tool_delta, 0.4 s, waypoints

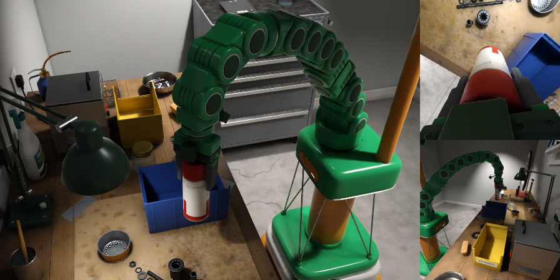R -36 654 709, -4 100 -7, -87 0 50, 66. Camera 898, 0 61 79, 100 1 0

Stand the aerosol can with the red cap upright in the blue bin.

R466573468500500494494
